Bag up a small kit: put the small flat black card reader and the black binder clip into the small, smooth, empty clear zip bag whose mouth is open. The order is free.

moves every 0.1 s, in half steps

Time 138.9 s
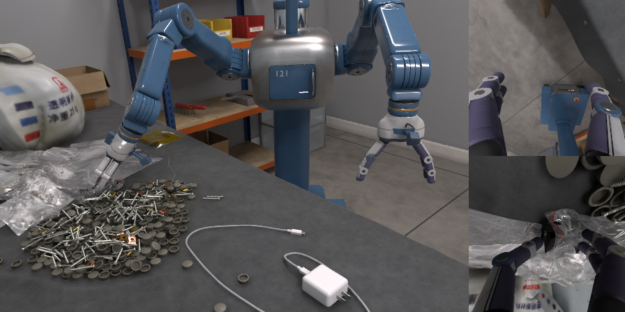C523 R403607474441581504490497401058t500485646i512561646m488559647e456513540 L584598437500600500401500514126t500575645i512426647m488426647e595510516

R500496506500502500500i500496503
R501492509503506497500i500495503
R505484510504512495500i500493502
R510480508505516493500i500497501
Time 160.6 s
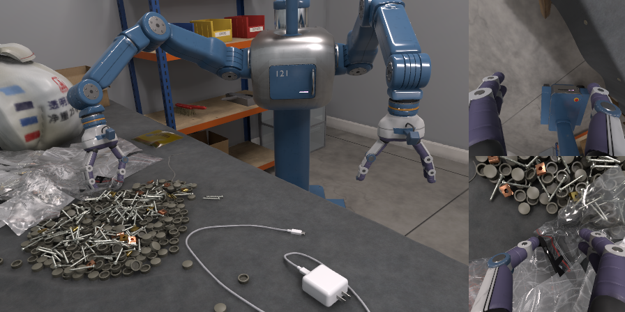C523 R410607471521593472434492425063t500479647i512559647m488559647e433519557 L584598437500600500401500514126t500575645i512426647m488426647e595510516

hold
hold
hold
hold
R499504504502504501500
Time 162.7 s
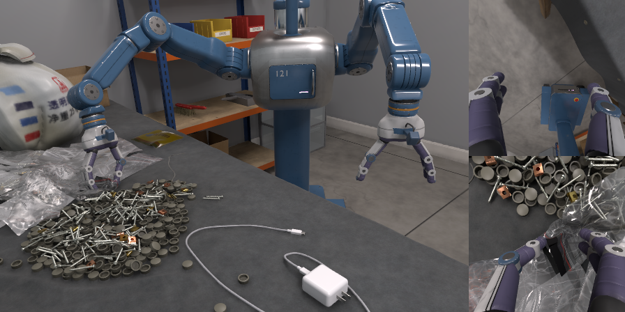C523 R410607471521594472433493426051t500491647i512559647m488560647e433519557 L584598437500600500401500514126t500575645i512426647m488426647e595510516

hold
hold
hold
hold
hold
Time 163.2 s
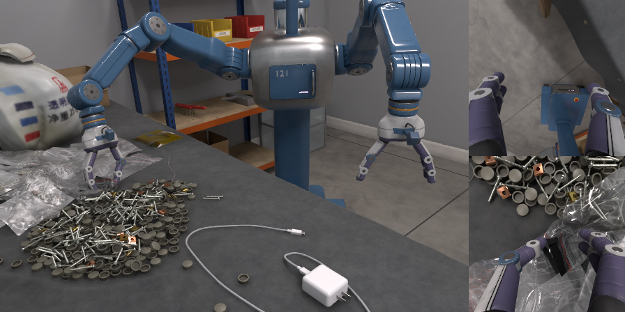C523 R410607471521594472433493426051t500492647i512559647m488560647e433519557 L584598437500600500401500514126t500575645i512426647m488426647e595510516

hold
hold
hold
hold
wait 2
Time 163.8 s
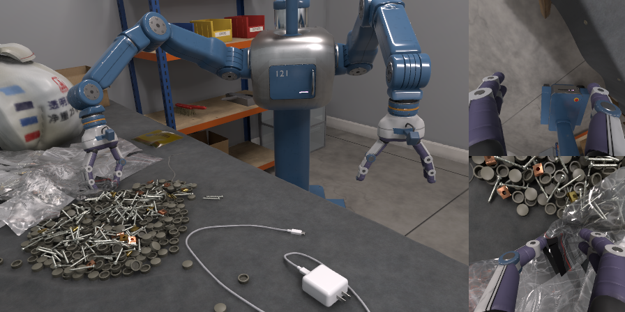C523 R410607471521594472433493426051t500492647i512559647m488560647e433519557 L584598437500600500401500514126t500575645i512426647m488426647e595510516

hold
hold
hold
hold
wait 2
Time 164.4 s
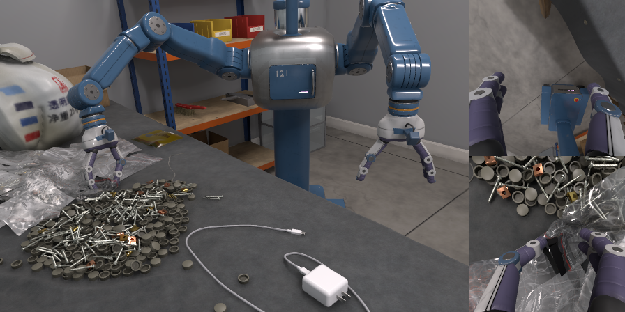C523 R410607471521594472433493426051t500492647i512559647m488560647e433519557 L584598437500600500401500514126t500575645i512426647m488426647e595510516

hold
hold
hold
hold
R499500508495502509500
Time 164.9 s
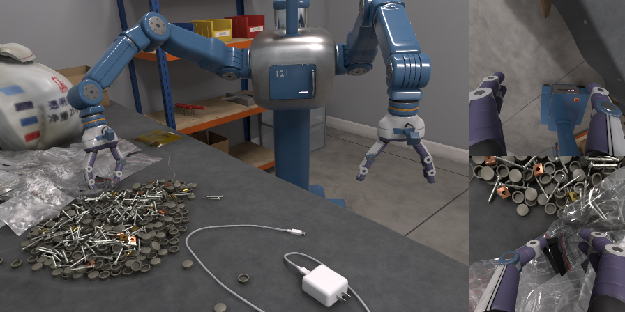C523 R410607471520594471433492426051t500492647i512559647m488560647e433519557 L584598437500600500401500514126t500575645i512426647m488426647e595510516

R500500511487502519500
R502498513484500522500
R502498513484500522500
R502498511
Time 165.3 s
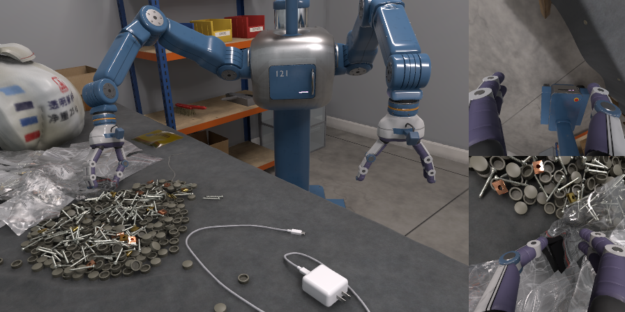C523 R410607471507592461435474428049t500493646i512559647m488559647e431515565 L584598437500600500401500514126t500575645i512426647m488426647e595510516

hold
R501498509499500502500
hold
hold
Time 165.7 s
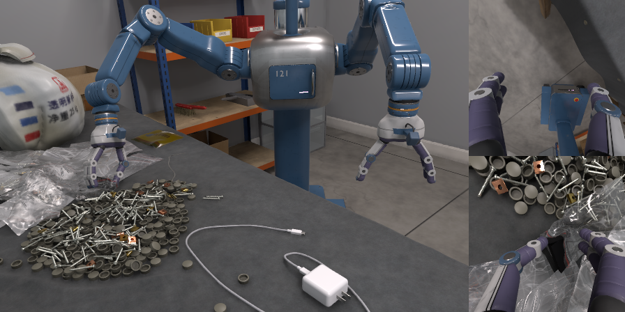C523 R410607471506591460436473428049t500493646i512559647m488559647e430515567 L584598437500600500401500514126t500575645i512426647m488426647e595510516

hold
hold
hold
R503496514
R506494519
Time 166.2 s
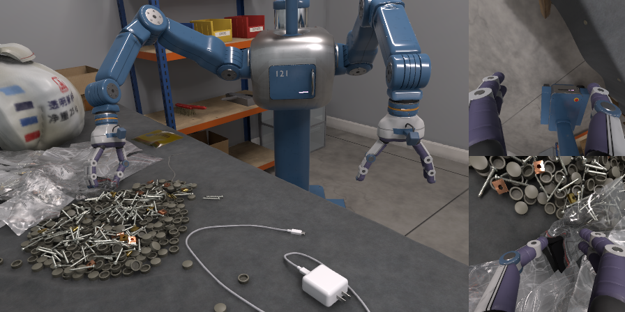C523 R410607472506591460436473428049t500493646i512559647m488559647e430514567 L584598437500600500401500514126t500575645i512426647m488426647e595510516

R508492524
R508488526
R503480522
R501478522
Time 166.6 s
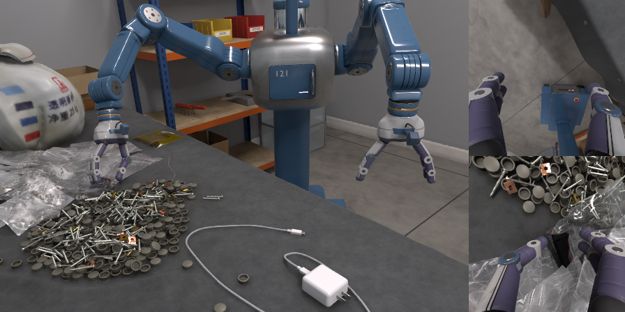C523 R411604474506591460436472428049t500493647i512559647m488559647e428514572 L584598437500600500401500514126t500575645i512426647m488426647e595510516

R500484517
hold
hold
hold
hold
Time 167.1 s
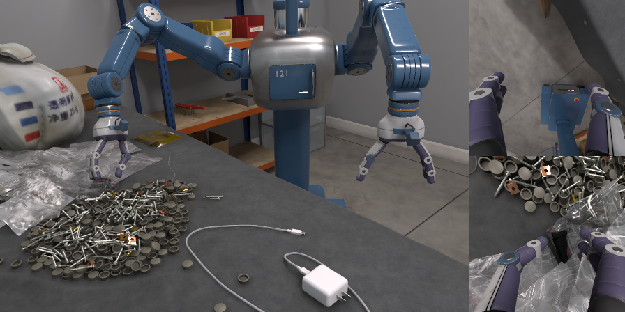C523 R411603475506591460436473428049t500493647i512559647m488559647e428513573 L584598437500600500401500514126t500575645i512426647m488426647e595510516

hold
R502496511
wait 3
R499496504506494506500
R496492501510486512500
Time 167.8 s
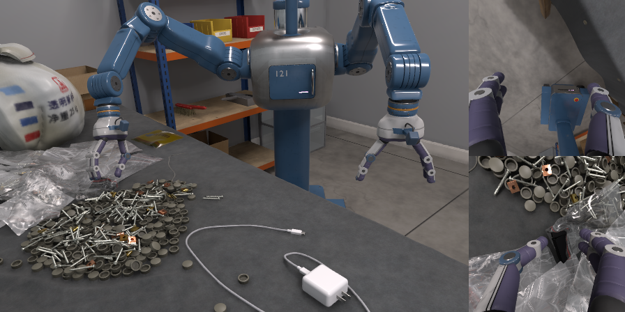C523 R411602475504593463439473426049t500493647i512559647m488559647e429513572 L584598437500600500401500514126t500575645i512426647m488426647e595510516

R497490497512482515500
R497492497513480517500
R494492498513480517500
R494492498510482514500
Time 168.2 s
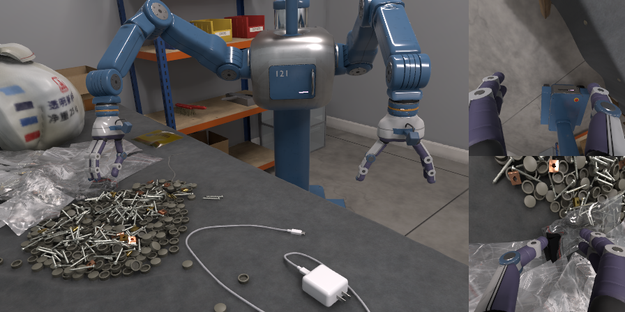C523 R410601472498596471454473415049t500493647i512559647m488559647e435510564 L584598437500600500401500514126t500575645i512426647m488426647e595510516

R497494501505490508500
hold
hold
hold
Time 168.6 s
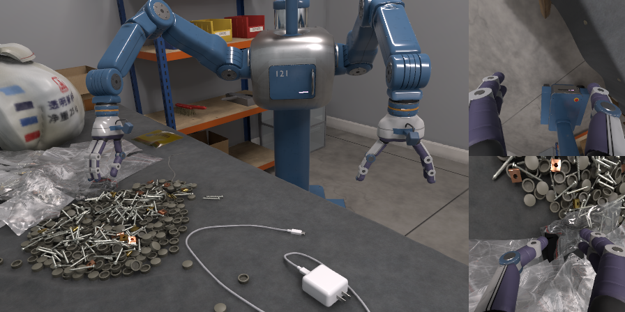C523 R410601472496596472458474413049t500493647i512559647m488559647e436510562 L584598437500600500401500514126t500575645i512426647m488426647e595510516

hold
hold
R492498504502500501500
R485498499
R485500495503502499500
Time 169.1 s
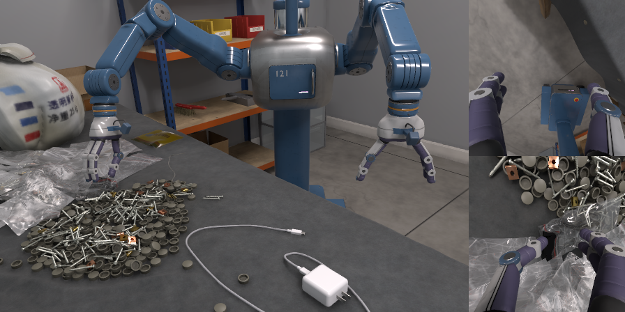C523 R408601471496596473458474413049t500493647i512559647m488559647e437511560 L584598437500600500401500514126t500575645i512426647m488426647e595510516

R488502491503502499500
R492504493
R494506494502500501500
R493506495503500499500
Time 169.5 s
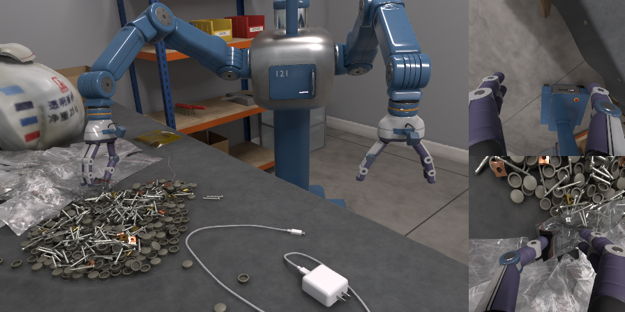C523 R406602468497597475457476413049t500493647i512559647m488559647e438513555 L584598437500600500401500514126t500575645i512426647m488426647e595510516

R494508494
hold
R499508504
hold
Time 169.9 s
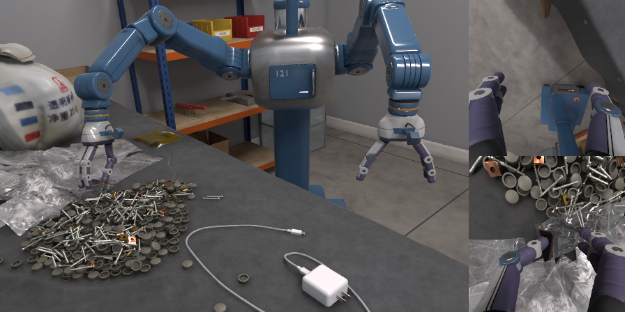C523 R406602466498597476458477412048t500494646i512559647m488559647e439515553 L584598437500600500401500514126t500575645i512426647m488426647e595510516

hold
hold
Ri500495500m500495500
Ri500490501m500490501
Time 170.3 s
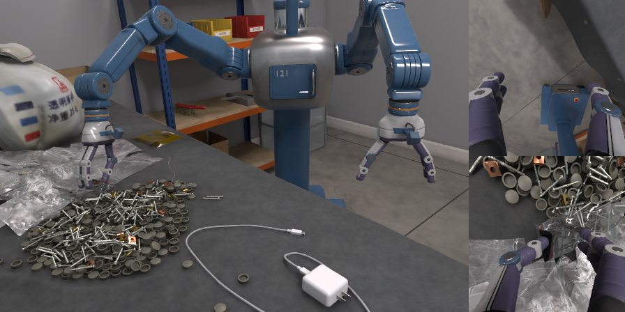C523 R406602466498597475458477412047t500494646i512558647m488559647e439515553 L584598437500600500401500514126t500575645i512426647m488426647e595510516

Ri500490501m500490501
Ri500490501m500490501
Ri500490501m500490501
Ri500491500m500491500
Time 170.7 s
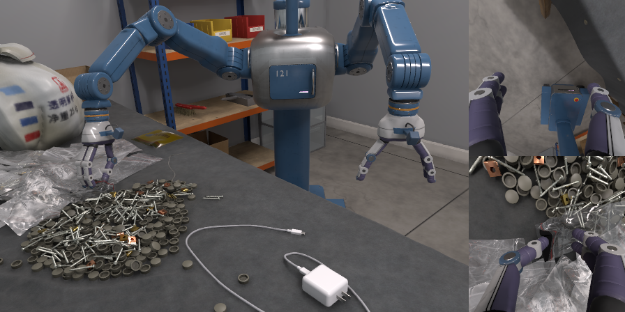C523 R406602466498597475458477412035t500494646i512546648m488547648e439515553 L584598437500600500401500514126t500575645i512426647m488426647e595510516

Ri500493500m500493500
Ri500495499m500495499
Rm500496499
Ri500498499
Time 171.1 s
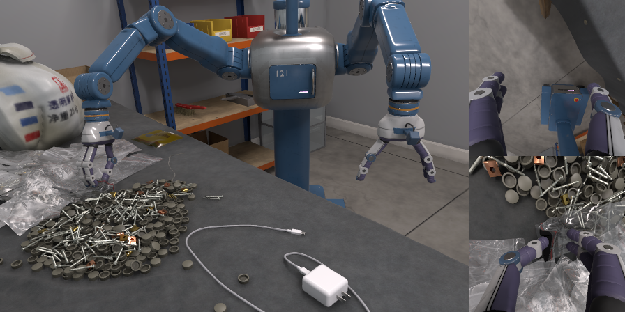C523 R406602466498597475458477412028t500494646i512539647m488539647e439515553 L584598437500600500401500514126t500575645i512426647m488426647e595510516

hold
hold
hold
hold
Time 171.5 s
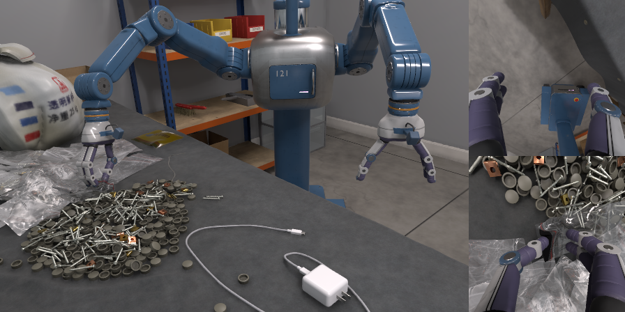C523 R406602466498597475458477412027t500494646i512538647m488538647e439515553 L584598437500600500401500514126t500575645i512426647m488426647e595510516

hold
hold
R500500506501506504500
R500494506499510508500
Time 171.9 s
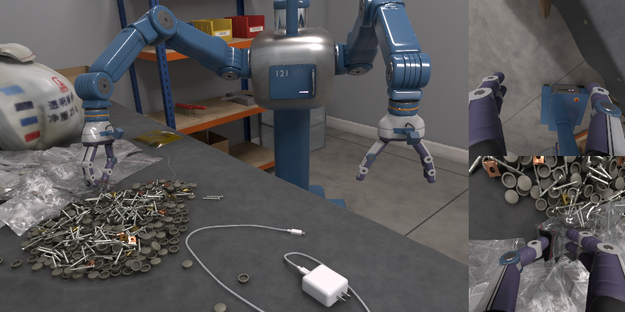C523 R406602466496597476457476413027t500494646i512538647m488538647e440514553 L584598437500600500401500514126t500575645i512426647m488426647e595510516

R501488509491508512500
R502484513480504514500
R501488515476502515500
R502494513476502513500
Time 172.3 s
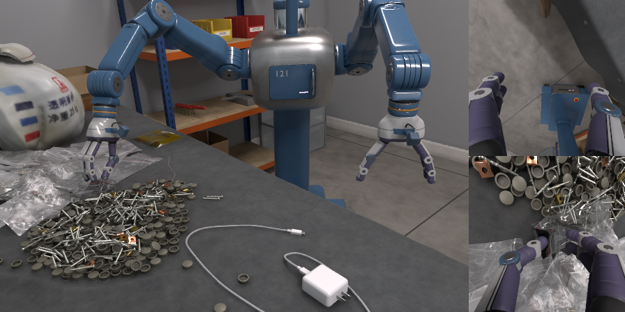C523 R406600467486592464457462418028t500493647i512538647m488538647e437510561 L584598437500600500401500514126t500575645i512426647m488426647e595510516

R504500508481500510500
R504502506484500509500
R504502506487500506500
R502500505492500504500
